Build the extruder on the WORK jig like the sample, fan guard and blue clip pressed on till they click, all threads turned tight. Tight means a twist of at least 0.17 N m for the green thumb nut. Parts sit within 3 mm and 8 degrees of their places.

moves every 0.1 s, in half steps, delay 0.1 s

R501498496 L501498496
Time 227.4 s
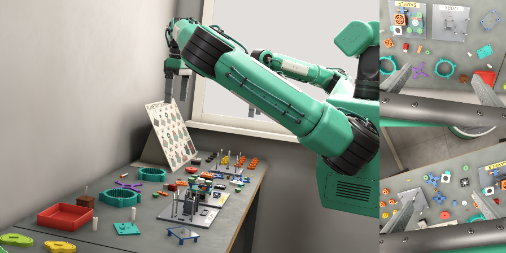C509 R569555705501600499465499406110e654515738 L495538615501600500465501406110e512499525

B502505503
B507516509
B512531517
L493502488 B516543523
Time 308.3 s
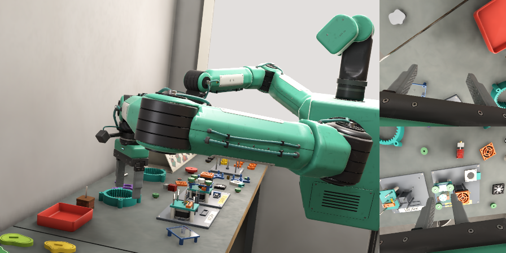C509 R510579648501600499522501598029e579516707 L470594551500600501445500583090e496532462

R490504623502498500500
R491508617502498500500
R492516613
R494524607502498500500
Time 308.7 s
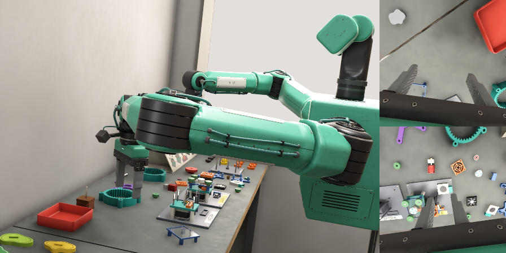C509 R508581675501600499520501598029e591523713 L470594551500600501445500583090e496532462

R494536597e519518508
R492544586
R493554572
R495564556
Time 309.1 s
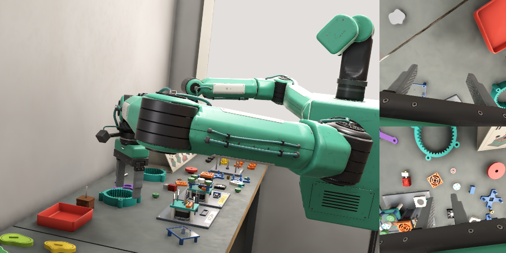C509 R507590696501600499519501598029e597527716 L470594551500600501445500583090e496532462

R497572538502498500500
R499574520
R500570508
R500564500500500502500e484516498
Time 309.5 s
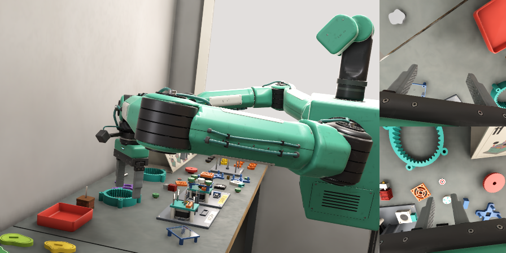C509 R507606703501600500518500598029e597533716 L470594551500600501445500583090e496532462

R500550498e486508497
R501532496 Le499498504
R501514496
hold
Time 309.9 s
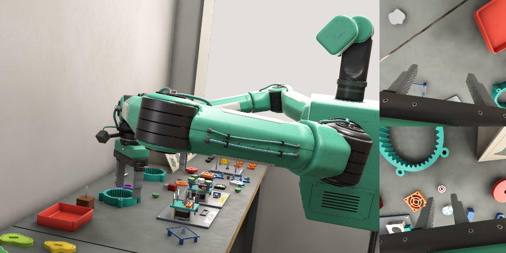C509 R507616703501600500518500598029e595535716 L470594551500600501445500583090e496532462

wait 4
R500496498
hold
R501496496
hold
hold
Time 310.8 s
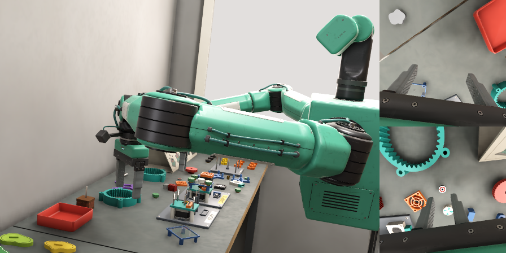C509 R506616703501600500518500598029e595535716 L470594551500600501445500583090e496532462

R502518499
R502538499
R502548499
R500540498
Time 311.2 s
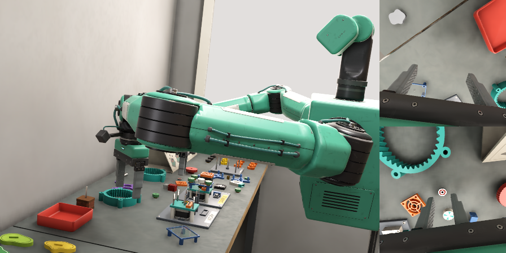C509 R507621703501600500518500598029e594537716 L470594551500600501445500583090e496532462

R500522498
hold
hold
R502498499500500500479
hold
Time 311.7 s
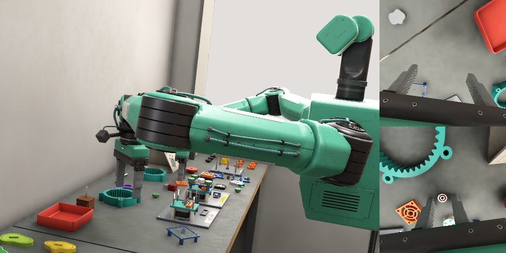C509 R507626703501600500518500598029e593539716 L470594551500600501445500583090e496532462

hold
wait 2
R500496498500500500494
hold
hold
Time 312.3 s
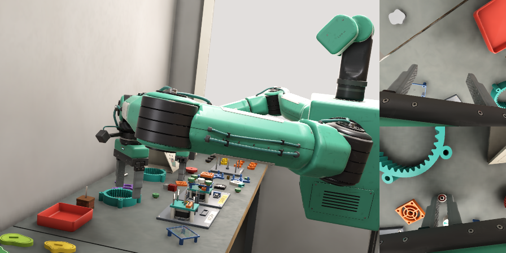C509 R507626703501600499518500598015e593539716 L470594551500600501445500583090e496532462

R502498499
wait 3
R500472498
R501444496
R504418484500498500500
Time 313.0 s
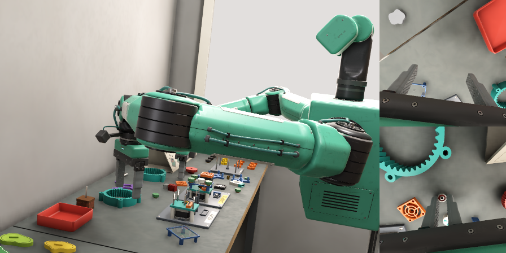C509 R506622703501600499518500598015e593538716 L470594551501600501445500583090e496532462

R507408469500494500500
R506410446500486500500
R509424424500480498500e489468493
R510440406500476498500
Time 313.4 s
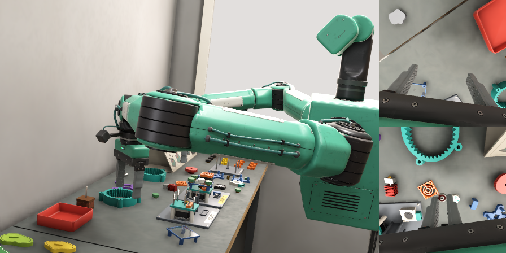C509 R507604695500600499511501599015e596533716 L470594551500600501445500583090e496532462

R510456394500474500500
R511470383500472500500
R512480379500470500500
R513490376499468498500e442478476
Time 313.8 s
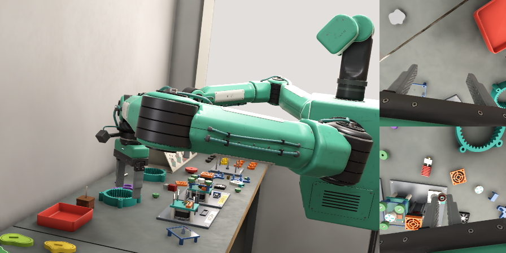C509 R509596672500600500491500600015e591528714 L470594551500600501445500583090e496532462

R513496374499468498500e433480470
R511498373500470500500e428480465
R513500374498470500500e425484460
R513498374498468500500e421486453
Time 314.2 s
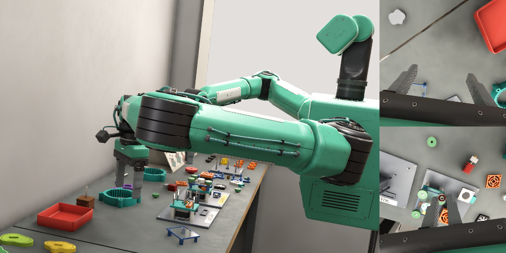C509 R510595645501600500469500595015e578524708 L470594551501600501445500583090e496532462

R513498374498468500500e418486446
R511498373498468500500
R511498373498468500500
R512504378500470500500
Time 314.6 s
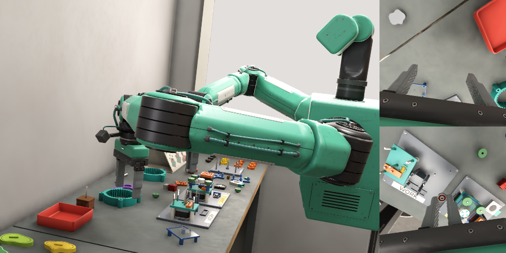C509 R512595618502600500447501585015e561520697 L470594551500600501445500583090e496532462

R513508384500472502500e422496420
R510520406498476501500e438504432
R509528428498482500500
R505534460498490500500
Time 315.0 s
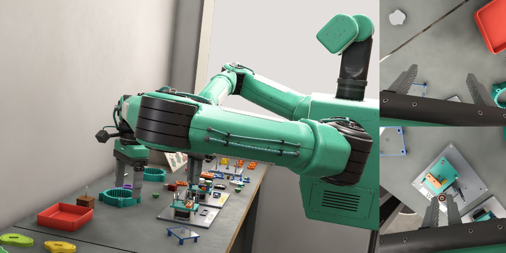C509 R514598595502600500431501573015e544519681 L470594551500600501445500583090e496531462

R502532484
R502522499
R502514500500498500500
R502510500
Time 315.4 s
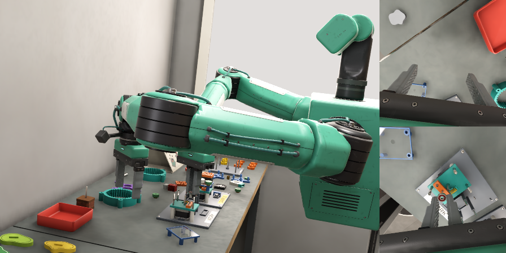C509 R514604592502600499429502571015e539523676 L470594551501600501445500583090e496532462

R502506500
hold
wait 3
R503500503
hold
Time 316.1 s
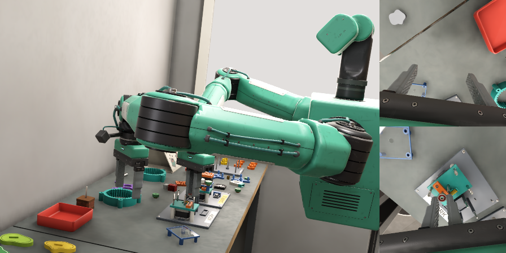C509 R514605592502600500429502570015e539524676 L470594551500600501445500583090e496532462

hold
hold
R502500500
R502502500
R502506500
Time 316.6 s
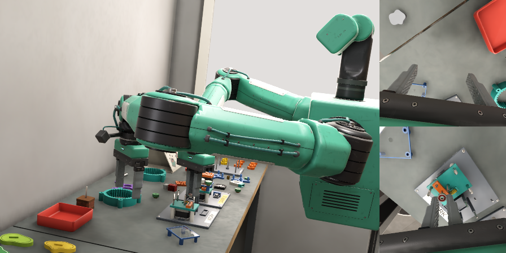C509 R514606592502600500429502570015e539524677 L470594551501600501445500583090e496532462

R502510500
R502510500
R502510500
R502510500
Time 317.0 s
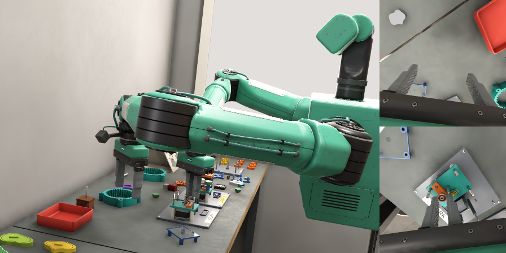C509 R514608592502600500429502570015e539526677 L470594551501600501445500583090e496532462

R504510501
R502510500
R502506500
R502502500
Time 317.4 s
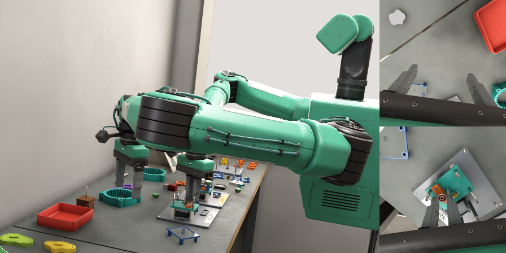C509 R514610592502600500429502570015e539527676 L470594551500600501445500583090e496532462

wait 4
R502498500
hold
hold
hold
R502498500500500500510
R502500500500500500505
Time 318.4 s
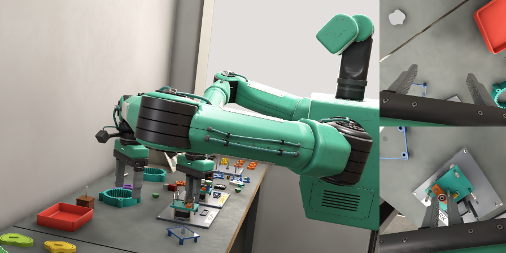C509 R514610592502600500429502570015e538527676 L470594551501600501445500583090e496532462

hold
R502498500
hold
R502490500
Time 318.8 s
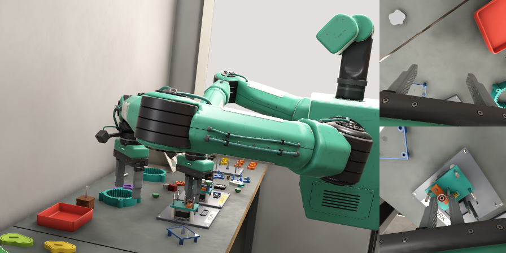C509 R514610592502600500429502570020e538527676 L470594551500600501445500583090e496532462

R502486500
R502488500500500502500
hold
hold
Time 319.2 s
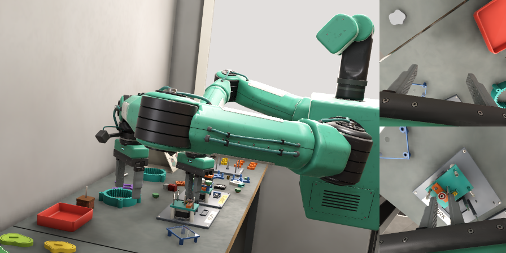C509 R514608592501600499429501570020e539526677 L470594551500600501445500583090e496532462

R502498500500500500489
hold
hold
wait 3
R502500499500504500500
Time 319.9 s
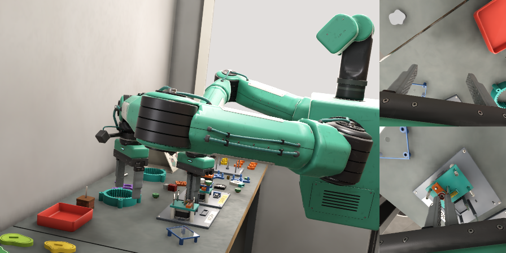C509 R514608592501600499429501570007e539526677 L470594551501600501445500583090e496532462

R502500499500516500500
R502498499500528502500
R500498498501534502500
R500500498501532502500
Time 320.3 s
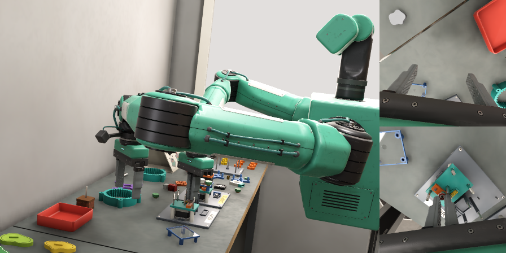C509 R514608592501600499439501580007e539526677 L470594551501600501445500583090e496532462

R500502498500520500500
R502504500
R502506500
R502508500
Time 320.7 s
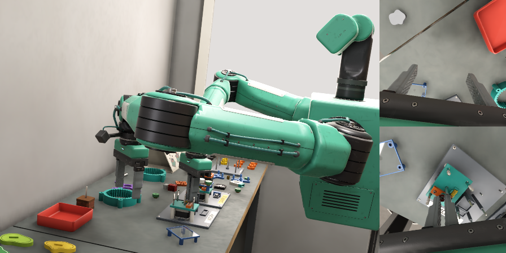C509 R514609591501600500450501586007e538526676 L470594551501600501445500583090e496532462

R502512500
R502516500
R502518500500500500500
R502522500
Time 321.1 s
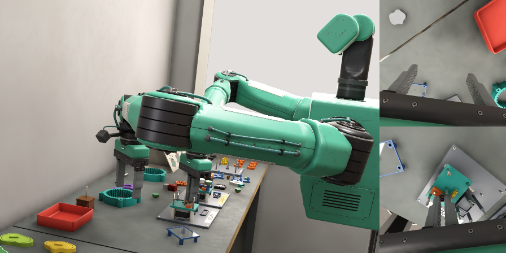C509 R514609591500600500450500586007e538527676 L470594551500600501445500583090e496532462

R504524501
R503524503
R503522503
hold
R503516503
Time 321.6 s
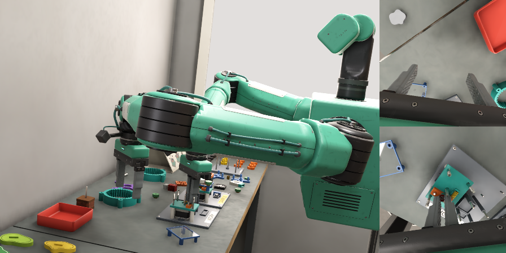C509 R514610591500600499450500586007e538527676 L470594551500600501445500583090e496532462

R503508503
R503504503
R503498503 L502496500
hold
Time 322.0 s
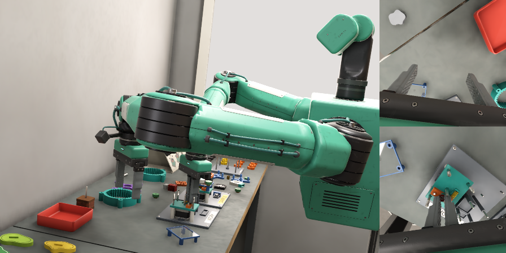C509 R514610591500600499450501586007e538527676 L470594551501600501445500583090e496532462

hold
hold
hold
R502498500500500500506
hold
